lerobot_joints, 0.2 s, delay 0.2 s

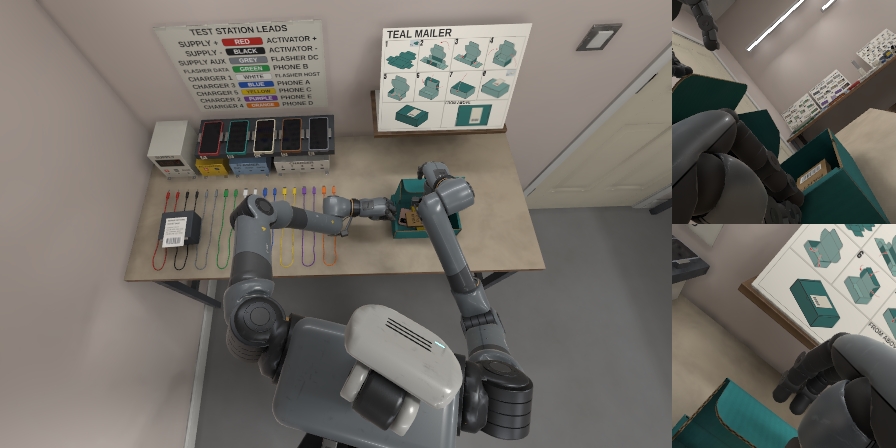R joints 28 16 -25 111 11 -83 23, 613 -79 1095, 16 3 -99, 95 27 16, 44, tips 17 16 123, 26 77 125, 6 78 125, -15 77 121. L joints 68 40 -116 78 62 41 14, 579 -7 902, 20 -62 -76, -21 73 -65, 0, tips 15 -39 123, 24 -49 124, 6 -49 124, -13 -47 121. Torso joints 769. Base. Camera 67 38 1940, 39 13 -91, 23 -97 -3
{"right_j1.pos": 27.5, "right_j2.pos": 16.2, "right_j3.pos": -24.9, "right_j4.pos": 111.2, "right_j5.pos": 11.2, "right_j6.pos": -83.0, "right_j7.pos": 23.4, "right_grip.pos": 46, "right_thumb_x.pos": 16.6, "right_thumb_y.pos": 16.5, "right_thumb_z.pos": 123.2, "right_index_x.pos": 26.3, "right_index_y.pos": 77.1, "right_index_z.pos": 124.9, "right_middle_x.pos": 5.6, "right_middle_y.pos": 77.6, "right_middle_z.pos": 124.8, "right_ring_x.pos": -15.3, "right_ring_y.pos": 77.2, "right_ring_z.pos": 121.3, "left_j1.pos": 67.7, "left_j2.pos": 40.0, "left_j3.pos": -116.1, "left_j4.pos": 78.0, "left_j5.pos": 61.6, "left_j6.pos": 41.3, "left_j7.pos": 13.7, "left_grip.pos": 0, "left_thumb_x.pos": 15.3, "left_thumb_y.pos": -38.8, "left_thumb_z.pos": 122.7, "left_index_x.pos": 23.7, "left_index_y.pos": -49.3, "left_index_z.pos": 124.4, "left_middle_x.pos": 5.6, "left_middle_y.pos": -48.6, "left_middle_z.pos": 124.3, "left_ring_x.pos": -12.6, "left_ring_y.pos": -47.5, "left_ring_z.pos": 120.9, "t1.pos": 768.9, "forward.pos": 0.0, "left.pos": 0.0, "turn_left.pos": 0.0}

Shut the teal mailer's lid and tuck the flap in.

{"right_j1.pos": 34.6, "right_j2.pos": 14.3, "right_j3.pos": -25.1, "right_j4.pos": 96.9, "right_j5.pos": 13.4, "right_j6.pos": -78.4, "right_j7.pos": 22.7, "right_grip.pos": 46, "right_thumb_x.pos": 16.7, "right_thumb_y.pos": 16.1, "right_thumb_z.pos": 123.5, "right_index_x.pos": 26.4, "right_index_y.pos": 77.5, "right_index_z.pos": 124.9, "right_middle_x.pos": 5.6, "right_middle_y.pos": 77.7, "right_middle_z.pos": 124.9, "right_ring_x.pos": -15.4, "right_ring_y.pos": 77.1, "right_ring_z.pos": 121.2, "left_j1.pos": 67.5, "left_j2.pos": 39.7, "left_j3.pos": -116.2, "left_j4.pos": 77.5, "left_j5.pos": 61.6, "left_j6.pos": 41.2, "left_j7.pos": 13.7, "left_grip.pos": 0, "left_thumb_x.pos": 14.8, "left_thumb_y.pos": -41.6, "left_thumb_z.pos": 121.8, "left_index_x.pos": 23.8, "left_index_y.pos": -48.5, "left_index_z.pos": 123.9, "left_middle_x.pos": 5.6, "left_middle_y.pos": -48.7, "left_middle_z.pos": 123.7, "left_ring_x.pos": -13.0, "left_ring_y.pos": -47.4, "left_ring_z.pos": 120.9, "t1.pos": 768.7, "forward.pos": 0.1, "left.pos": 0.0, "turn_left.pos": 0.0}
